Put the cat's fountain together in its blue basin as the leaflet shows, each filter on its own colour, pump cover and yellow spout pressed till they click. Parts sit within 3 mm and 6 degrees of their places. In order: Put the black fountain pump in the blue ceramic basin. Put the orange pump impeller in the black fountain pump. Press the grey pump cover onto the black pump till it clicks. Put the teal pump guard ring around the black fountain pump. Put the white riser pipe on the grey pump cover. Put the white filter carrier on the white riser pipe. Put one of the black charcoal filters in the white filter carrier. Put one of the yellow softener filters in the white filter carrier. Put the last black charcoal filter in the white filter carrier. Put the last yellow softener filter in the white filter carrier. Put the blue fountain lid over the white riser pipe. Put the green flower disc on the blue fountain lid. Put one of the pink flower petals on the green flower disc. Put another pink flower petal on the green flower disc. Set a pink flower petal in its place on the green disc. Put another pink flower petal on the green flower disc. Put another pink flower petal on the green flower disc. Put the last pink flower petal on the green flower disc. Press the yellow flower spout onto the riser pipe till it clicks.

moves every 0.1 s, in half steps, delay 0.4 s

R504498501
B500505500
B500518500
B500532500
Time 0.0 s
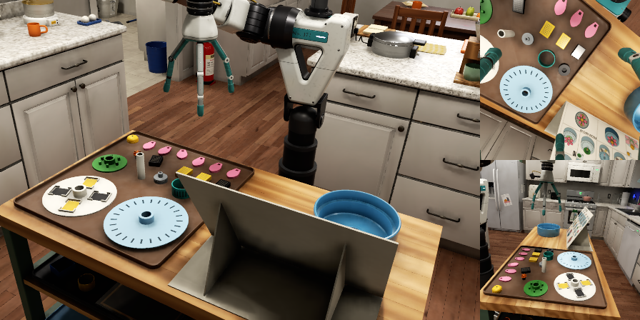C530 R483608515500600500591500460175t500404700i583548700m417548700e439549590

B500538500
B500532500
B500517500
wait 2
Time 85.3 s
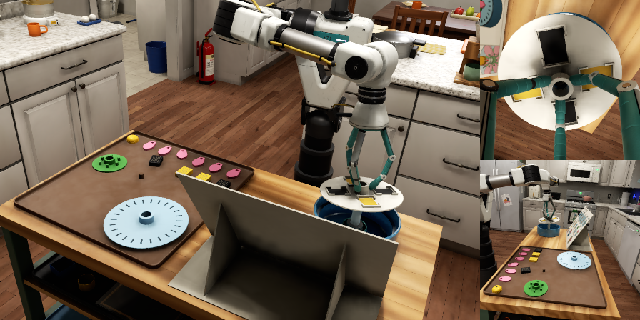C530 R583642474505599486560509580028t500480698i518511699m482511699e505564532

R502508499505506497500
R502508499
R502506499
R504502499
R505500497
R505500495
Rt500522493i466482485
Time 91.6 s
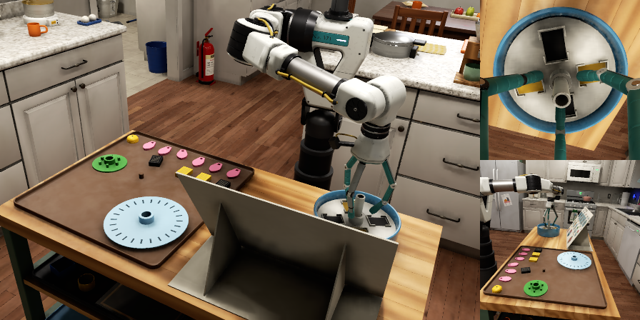C530 R583655472501600501562498579054t500466699i529517699m471517699e514575528

R383500566500494500500
R369518575502492500500
R361526579502492500500
R361530581501490502500e366510576
R361532581500490502500e372512584
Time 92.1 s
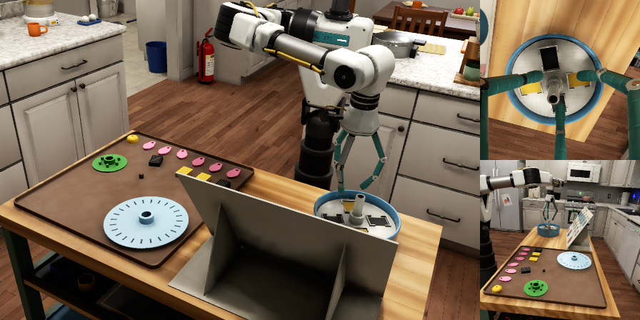C530 R574643478501600501561499579054t500466699i529517699m471517699e505566532

R363536582500490502500e376512593
R363538580500490500500e383520599
R363540580502490500500e390524605
R363540580501490502500e397526611
R366538578501490502500e406526615
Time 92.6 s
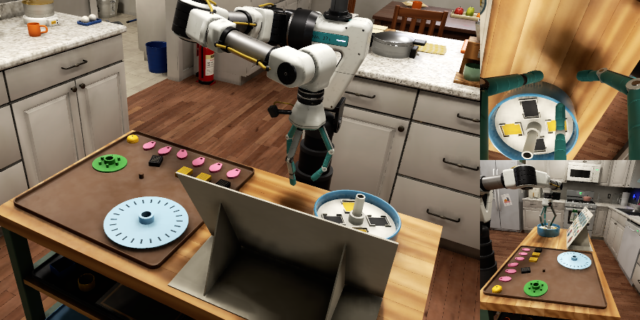C530 R546648492501600500556500583054t500466699i529517699m471517699e478567545

R368536577500492502500e412524623
R380534572500492502500
R394534563
R418536550
R440538537502498500500
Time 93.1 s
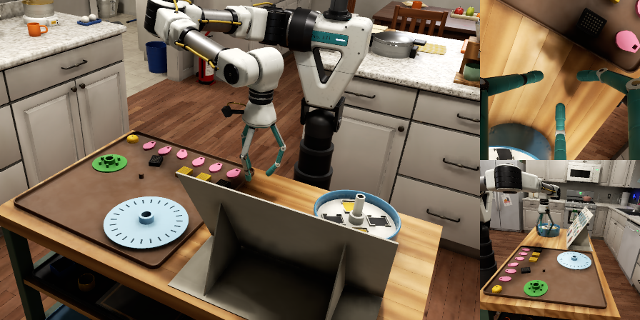C530 R519656507500600500550500586054t500466699i529517699m471517699e457571565

R464534522
R481528512
R495518505
hold
hold
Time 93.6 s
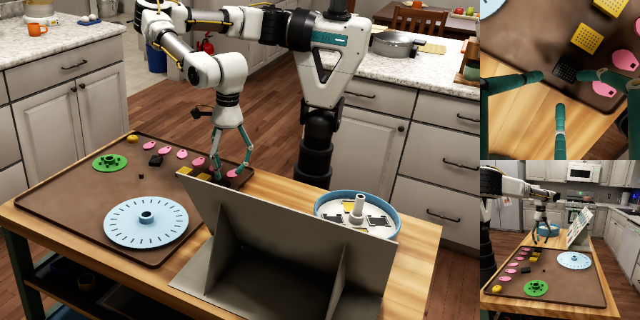C530 R500664517500600500548500588054t500466699i529517699m471517699e445576584

hold
hold
R501508502
R501520502
R501536502
R501546502
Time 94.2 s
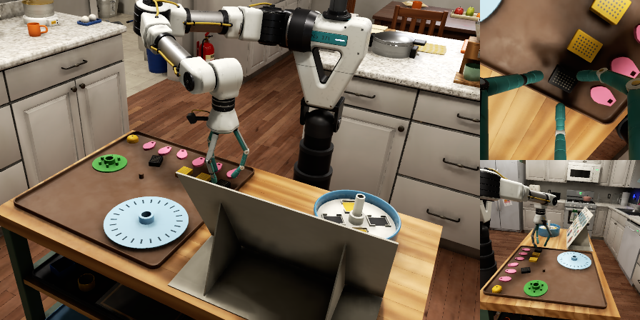C530 R499667518500600500548500588054t500466699i529517699m471517699e444578586

R501544502
R504534501
hold
R504508501
hold
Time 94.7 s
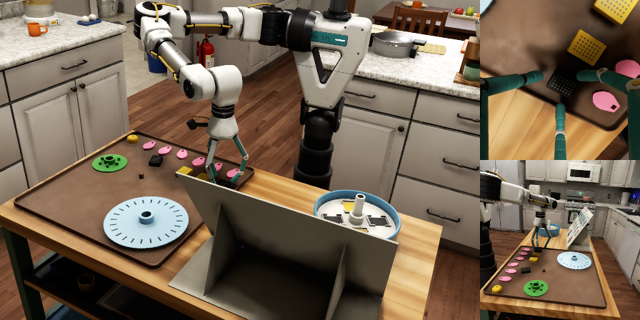C530 R499672519500600500548500588054t500466699i529517699m471517699e444580586

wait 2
Rt500504500i496497500m504497500
R502498500t500510500i491494500m509494500
Rt500511500i491494500m509494500
Rt500503500i496498499m504497499
Rt500504498i492496497m508496497
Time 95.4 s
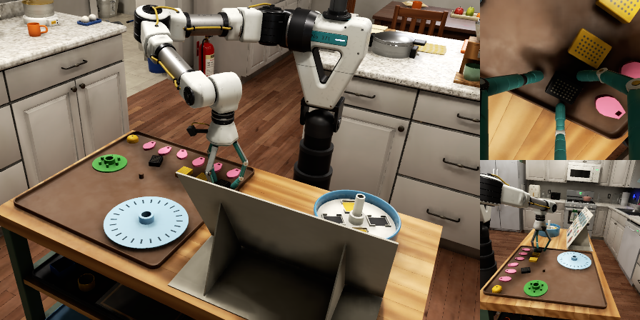C530 R499676519500600500548500588054t500466699i529517699m471517699e444582585

Rt500507498i487493496m513493496
Rt500507498
Ri488495497m512495497
hold
hold
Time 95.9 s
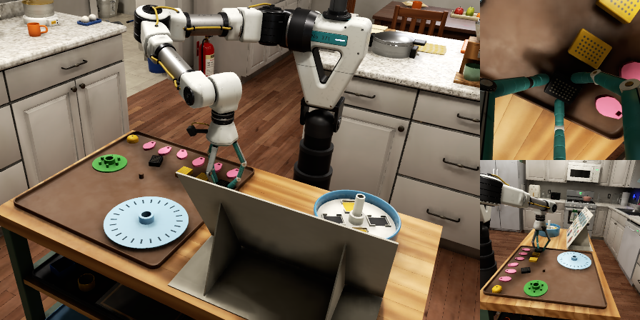C530 R499676518500600500548500588035t500476698i522511699m478511699e444582585

hold
hold
R503496503
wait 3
R502488500
R504474499e499482506
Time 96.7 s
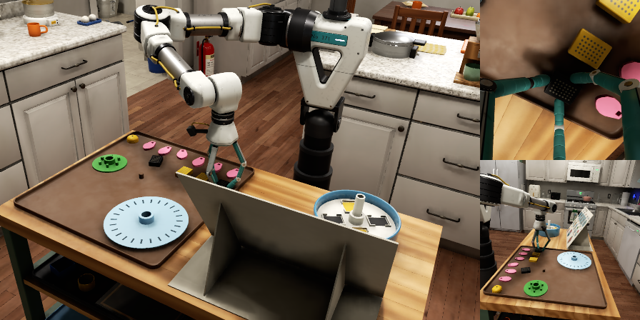C530 R499676519500600500548500588033t500478698i521511699m479511699e444582585

R512450495e502472500
R524432487500504502500t500505499i487496497
R553426468500514502500
R583430448500526500500
R608440430500540500500m513495496
R623448419500550500500
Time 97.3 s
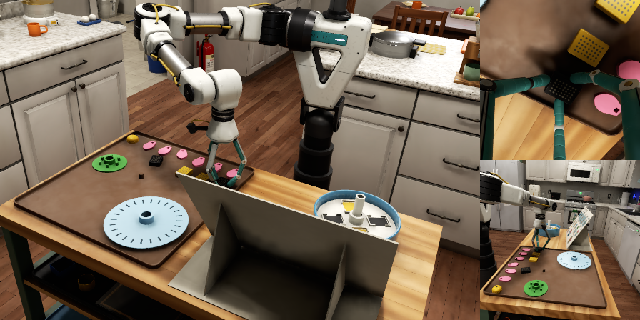C530 R499673518500600500548500588033t500478698i521511699m479511699e444580585

R630454414500558500500i487495496m513496496e582472382
R634456413500564500500e594472385
R634456413500568500500e601474391
R634456413498572500500e609474397
R634454413498572500500
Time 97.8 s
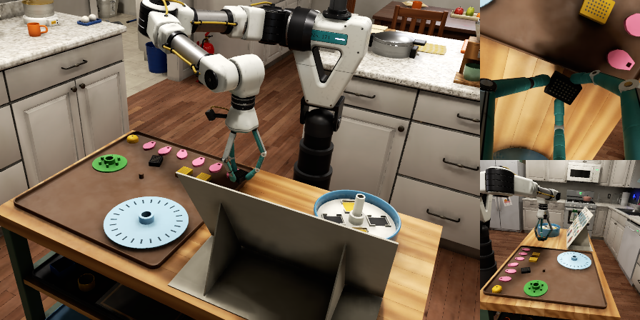C530 R513661508500600500563500578033t500478698i521511699m479511699e452574571

R634456415498568500500
R631458417498562500500
R627460420498556500500
R615474427498546500500
R600492436498536500500
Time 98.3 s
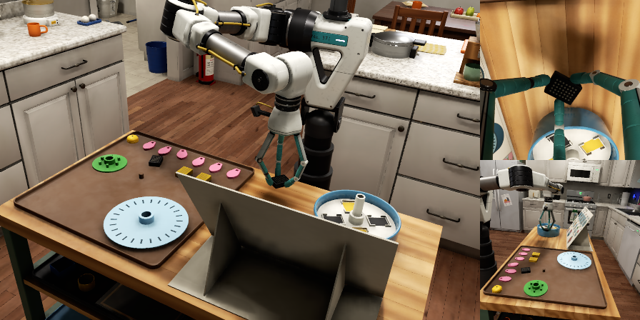C530 R539652491500600501590500543033t500478698i521511699m479511699e473568549

R575524452498524500500
R551552469
R529566484
R514568493
R506554499
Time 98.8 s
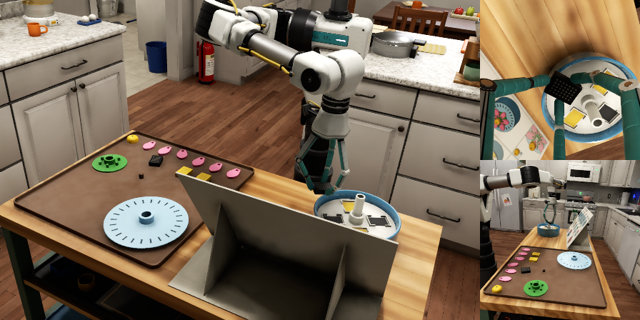C530 R562646476500600501600500508033t500478698i521511699m479511699e496566535

R504538501
R504522501i487496496
hold
Rt500504499
hold
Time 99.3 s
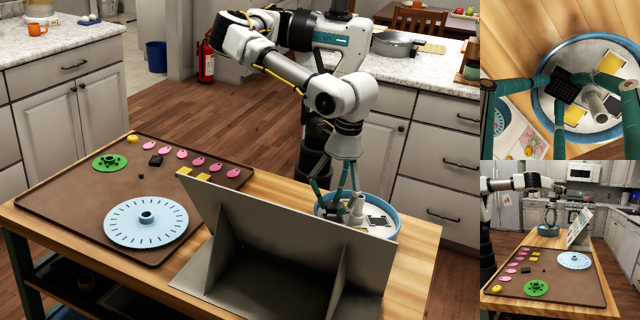C530 R568657472500600500600500502033t500478698i521511699m479511699e503572531

Rm514496496
hold
hold
R503502503
R503504503
R503506503i486496496
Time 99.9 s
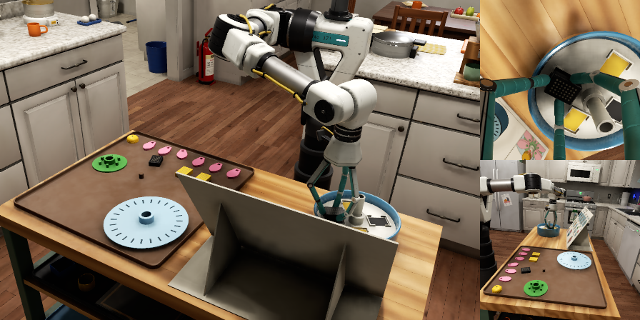C530 R568660472500600500600500502033t500478698i521511699m479511699e503574531

R503508503
R503508503
R503508503
R504506501
R502504500m514497496
R502504500
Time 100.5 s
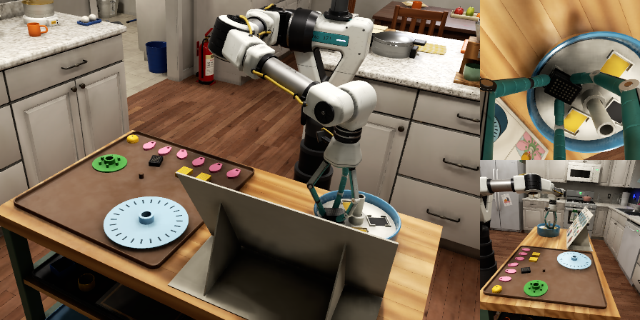C530 R568661472500600500600500502033t500478698i521511699m479511699e503574531

hold
R501502502
hold
hold
hold
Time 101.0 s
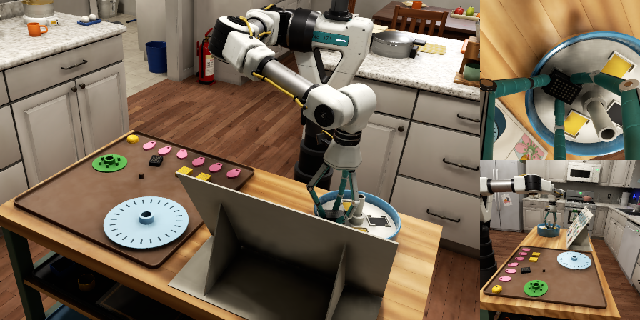C530 R569663472500600500600500502033t500478698i521511699m479511699e503575531

Rt500503499i489497497m510497497
Rt500501500i496499499m503499499
Rt500499500i501500500m499500500
Rt500498500i501501500m499501500
Rt500498500i501501500m499501500
Rt500498500i502501500m499501500
Rt500498500i502501500m498501500
Rt500498500i502501500m498501500
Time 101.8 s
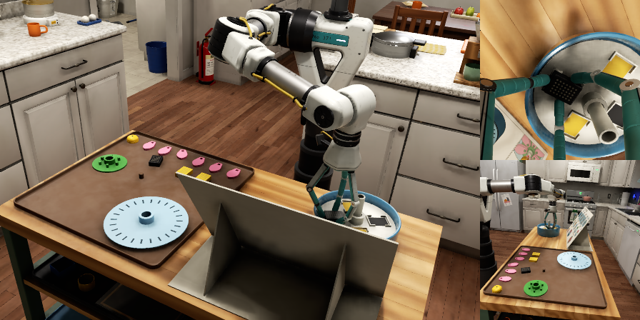C530 R568663472500600500600500502036t500477698i522512699m477512699e503576531

Rt500497500i502501500m499501500
Rt500497501i501501500
Rt500497501m500501500
Rt500497501
Rt500497501
hold
Rt500496501
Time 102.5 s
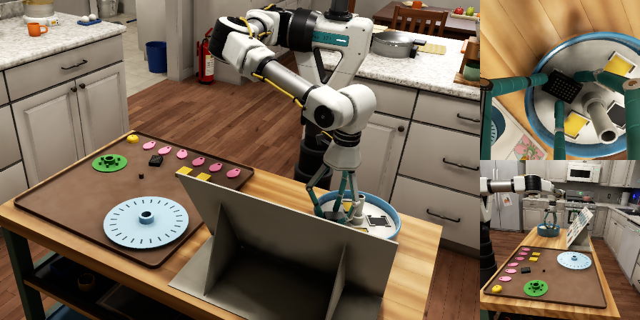C530 R569663472500600500600500502043t500473698i526514699m475514699e503576531

R502498500
R502488500
R502474500
R502446500t500496500
R501420502t500497500
R497402505500498500500t500499500m499500500
R486400513500496500500t500501500
R460424529500490500500i501501500m499501500
R429452547500484500500
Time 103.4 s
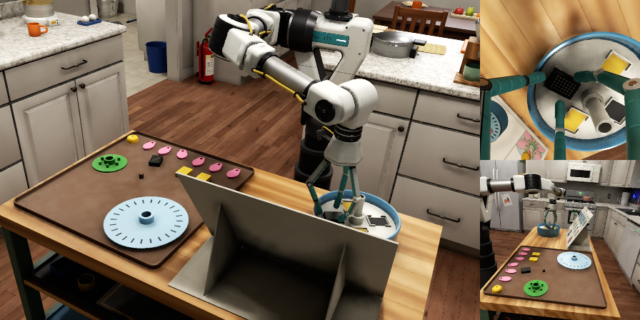C530 R568659472500600500600500502046t500469699i526514699m475514699e503574531

R399484566502476500500m500501501
R378506579502468500500
R367518589502460500500
R362520592502456500500e368506593
R362520594502452500500e374510601
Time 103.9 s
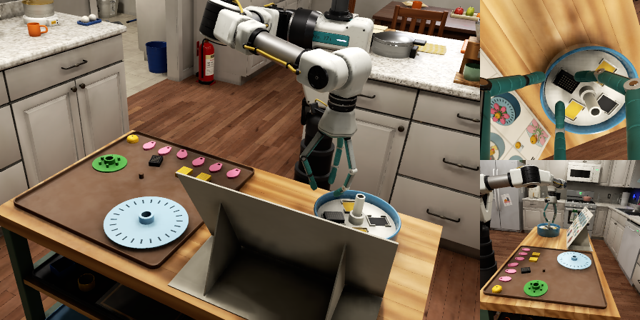C530 R561644476500600499600500508047t500470699i526515699m474515699e497565535

R362520592501450502500
R362522592501448502500
R362524592502446500500
R362526592502446500500
R362528592502446500500
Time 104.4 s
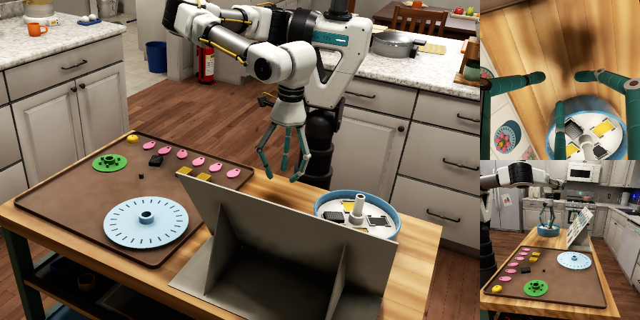C530 R535647493500600499594500535048t500470699i526515699m474515700e471566551

R362532592501448502500e423528640
R363532590501450502500
R363532590500454502500
R368530587500458500500
R377530583500464500500
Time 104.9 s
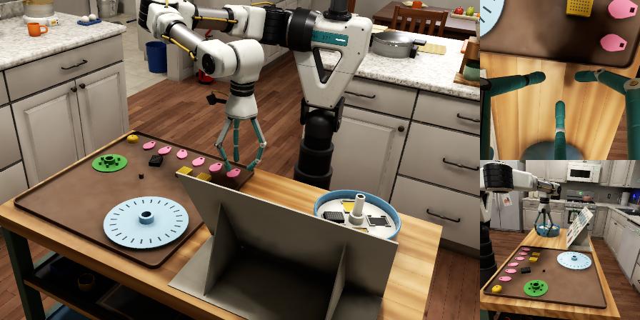C530 R507653510500600500576500565048t500470699i526515699m474515700e451571574

R391528574502470500500
R414532559501478502500
R436536544501486502500
R460534527e494510542
R480528514
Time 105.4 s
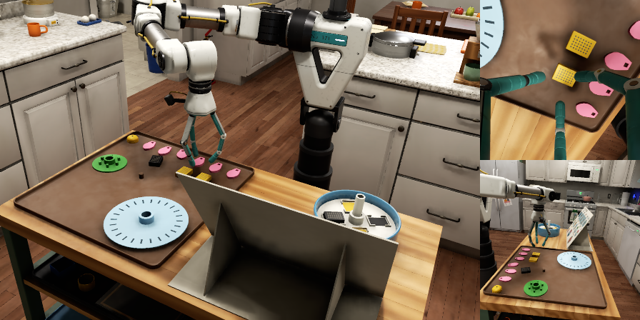C530 R481659527501600499554500584048t500470699i526515699m474515700e439577602

R492516506
hold
hold
hold
hold
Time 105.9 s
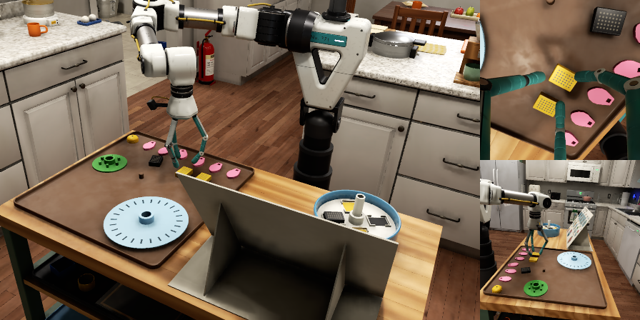C530 R470666534500600500547500588048t500470699i526515699m474515700e437580615

R504508501t500496501i503502501m497501500
R504520501
R504536501m497501500
R504546501
R503544503
R504534501
R503520503
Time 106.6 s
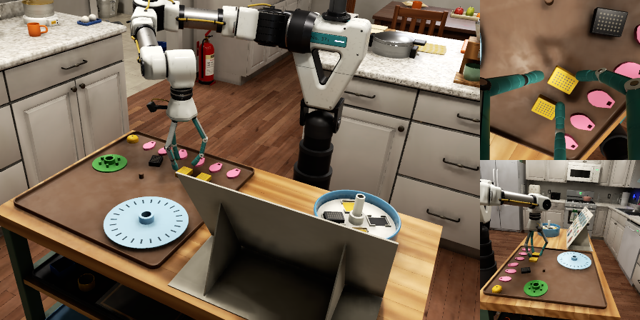C530 R470668534500600500547500588053t500466700i529516700m472516700e437581615

hold
R502502500
hold
hold
Rt500504500i497498500m503499500
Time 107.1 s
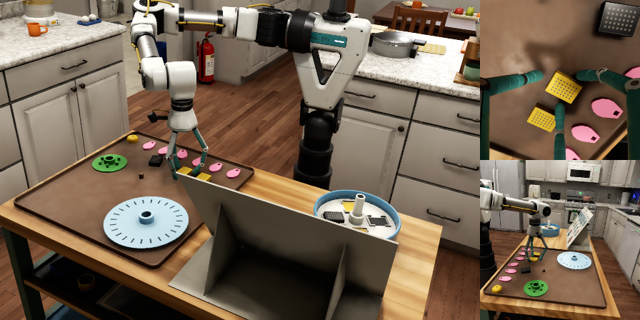C530 R470675534500600500547500588055t500466700i529517700m471517700e437583614

Rt500510500i492495500m508496500
Rt500503499i497498499m503498499
Rt500507498i491495498m509495498
Rt500505500i496498500m504498500
Rt500504501i501501501m499501501
Rt500499500i498500500m502500500
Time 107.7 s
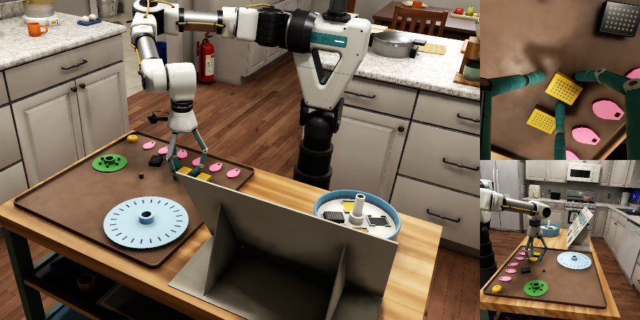C530 R470676534500600500547500588046t500471700i526515700m474515700e437584614

Rt500503498i492496497m508496497
Rt500508497i486493496m513493496
Rt500508498i486493496m514493496
hold
hold
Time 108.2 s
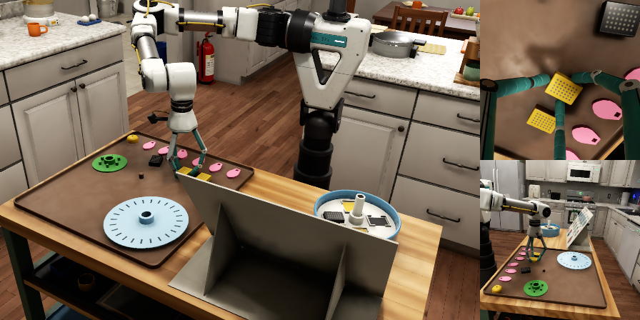C530 R470676534500600500547500588037t500477699i522512700m478513699e437583614

R504486501
R504470501
R514448493
R529432484500498500500
R561432461500496500500e506470450
R593442438500492500500e515468411
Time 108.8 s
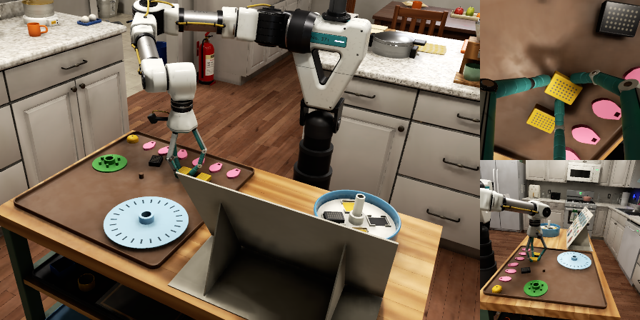C530 R470675534500600500547500588033t500478698i521511699m479511699e437583614

R620456420500488500500e526468377
R635464409500486500500e536472361
R642466407500484500500e545474357
R644466406500482500500e556478355
R644464406500480500500e568478358
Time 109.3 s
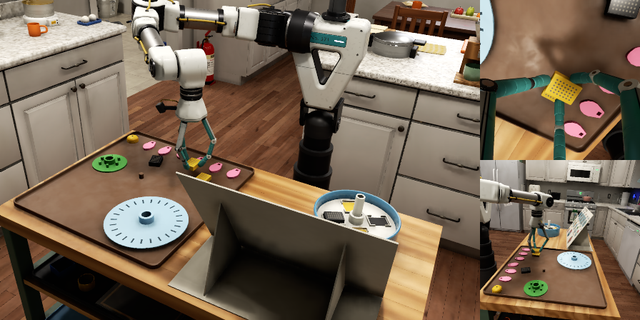C530 R479664528500600500545500589033t500478698i521511699m479511699e438579608

R644462406500478500500i486495496m514495496e577482362
R646462406498478500500e583480372
R646462408498478500500e594482377
R644464407498478500500e603482383
R644464407498478500500
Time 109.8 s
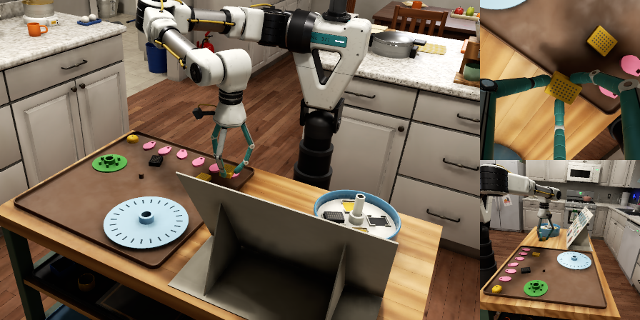C530 R506658509499600500534500594033t500479698i521511699m479511699e448574579

R644464406498478500500
R644464406498478500500
R646464406498478500500
R646466406500478500500
R646472406498480500500
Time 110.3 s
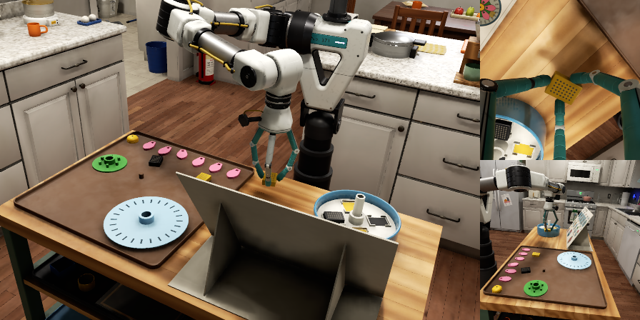C530 R533651491499600500520500598033t500479698i521511699m479512699e467569554

R646478406498482500500
R642490409498484500500
R632504415498486500500
R607532433
R578558451
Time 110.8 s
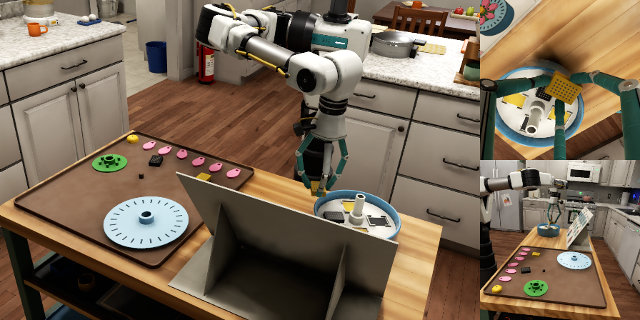C530 R561645472500600501506499600033t500479698i521511699m479512699e494569535

R546574472
R522576485496498499500
R509560496
R502544500i485496496
R500524502
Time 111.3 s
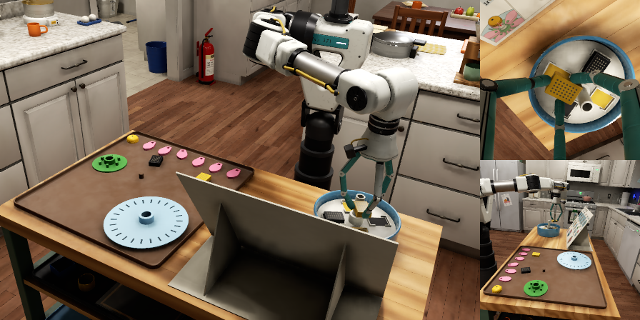C530 R583650458500600501498499600033t500479698i521511699m479512699e524574526

R500512502
hold
hold
hold
R501498502
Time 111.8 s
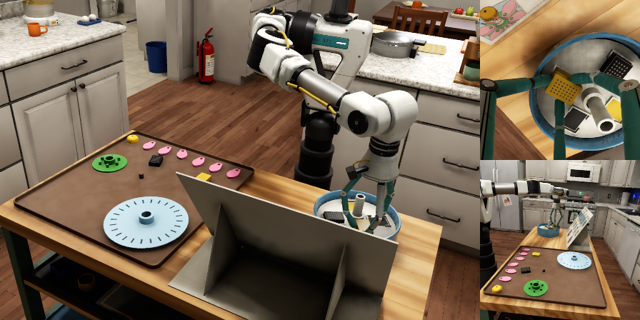C530 R584660457500600500498500600033t500479698i521512699m479512699e527581525

hold
hold
R501498504
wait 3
Ri485495496m515496496
hold
hold
R501500502
R501502502
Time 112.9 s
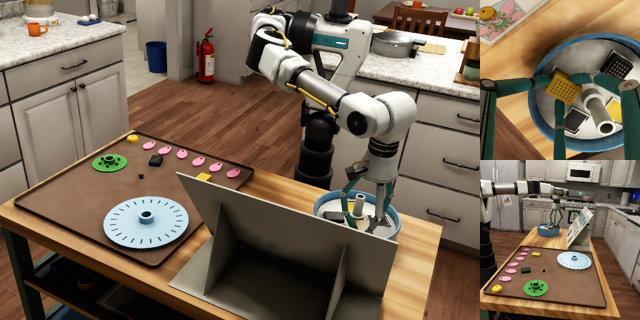C530 R584660457500600500498500600033t500479698i521512699m479512699e526581525

R502506500
R500508500
R502508500
R501506502
R501506502
R501506502
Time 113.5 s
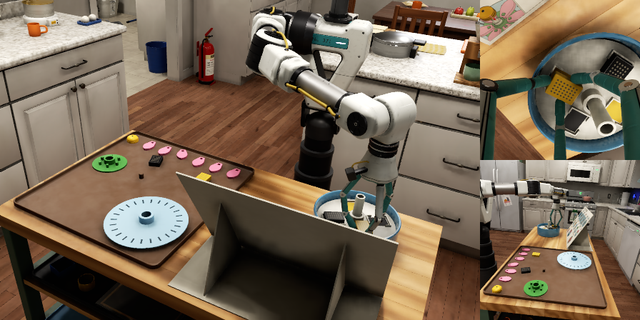C530 R584661457500600500498500600033t500479698i521512699m479512699e526582525

hold
R501504502
R501502502
hold
hold
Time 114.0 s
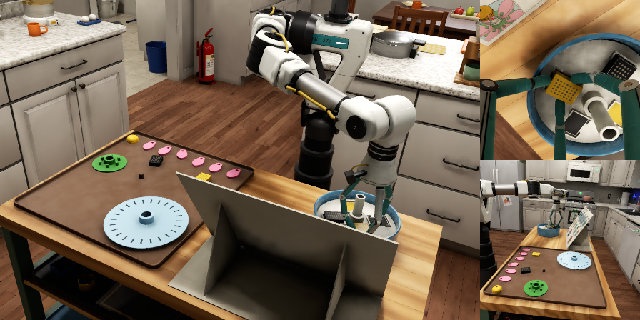C530 R584663457500600500498500600033t500479698i521512699m479512699e526582525

hold
Rt500503499i492497498m508497498
Rt500499500i500500501m500500501
Ri501500500m499500500
Rt500498500i501501500m499501500
Rt500498500i501501499m499501499
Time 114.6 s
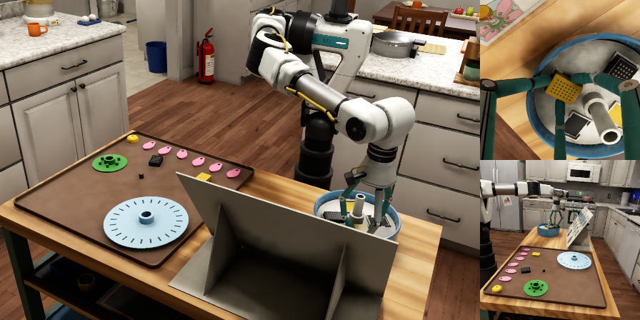C530 R584664457500600500498500600033t500479698i521512699m479512699e526583525

Rt500497500i502502499m498501499
Rt500496500i503502500m497502500
Ri502501500m499501500
Rt500496500
Rt500496501
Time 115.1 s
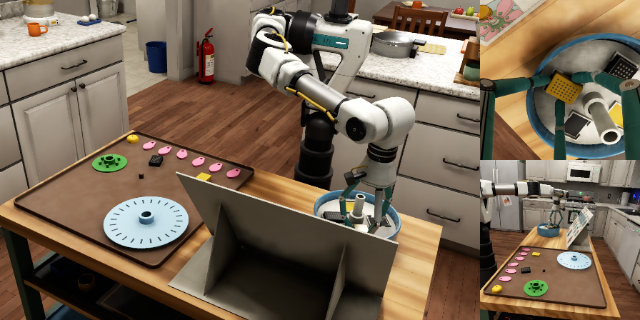C530 R584664457500600500498500600038t500477698i523513699m477513699e526583525

hold
Rt500496501
Rt500495501
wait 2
R502488500t500495501
R502474500
R502448500t500495501
R500424502t500495501
R494404507t500499500
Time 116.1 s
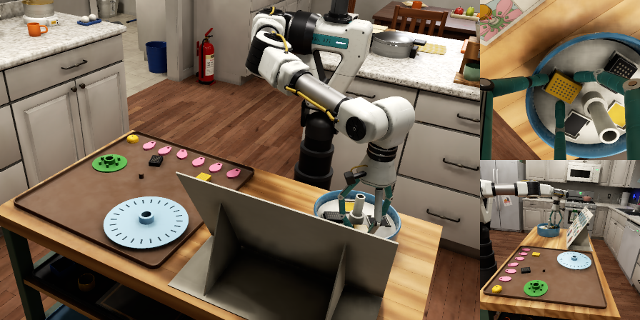C530 R584663457500600500498500600042t500475698i525514699m475515699e526583525

R484400515i501501500m499500500
R457416533t500501500
R428442552m499500501
R398470572502502500500t500500501
R379490584e351472546
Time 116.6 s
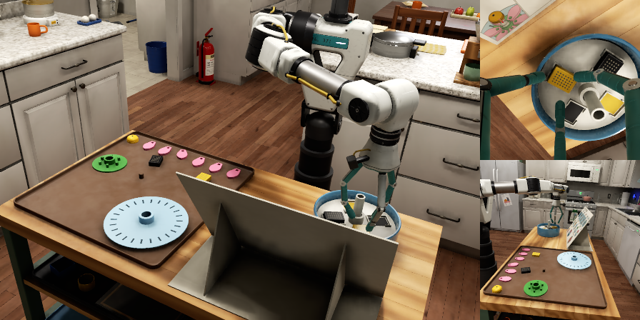C530 R583652457500600500498500600046t500470699i526514699m475515699e526578526

R370504594502504500500e344484557
R367510597e348490566
R367514597502504500500e354498574
R366516595
R368516595502504500500
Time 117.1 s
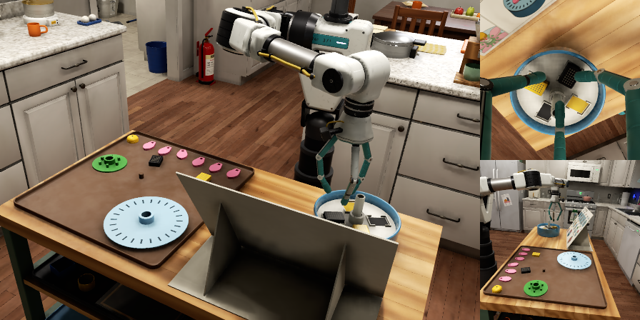C530 R567643468500600499498501600047t500470700i526515699m474515700e507569531

R368518595502504500500
R370518596502504500500
R368518595502504500500
R368518595502504500500
R370520596502504500500e403514627
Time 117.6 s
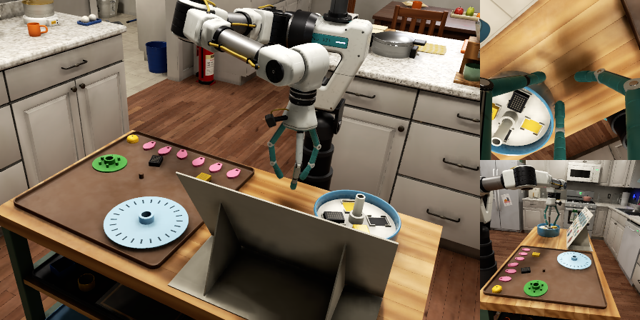C530 R541646486500600499501501600047t500470700i526515699m474515700e478568545

R370520596502504500500
R370522594502504500500
R370522594502504500500
R370524594502504500500
R368524595501504502500
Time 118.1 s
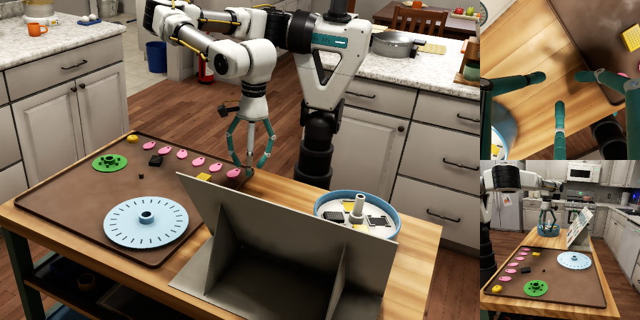C530 R514650504500600499504501600047t500470700i526515699m474515700e456571567

R368524595501504502500e460530649
R368522593501504502500e470526647
R370522594502504500500e479526647
R372520592
R375518591
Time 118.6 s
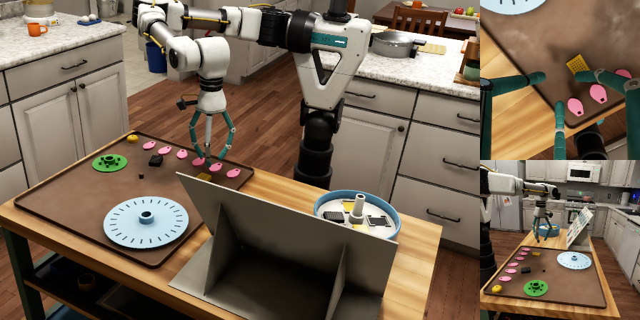C530 R488655522500600499506501600047t500470700i526515699m474515700e442575594

R383516585500502502500
R397518576
R417524560
R440530545501502502500
R465530526
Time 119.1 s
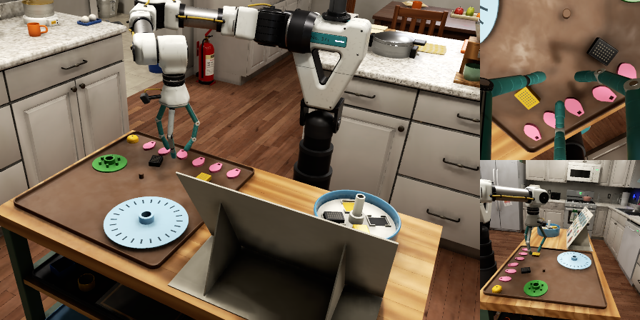C530 R462660539501600500508500600047t500470700i526515699m474515700e437581622

R482526514
R494516507
R500506502500500500500
R502500500
hold
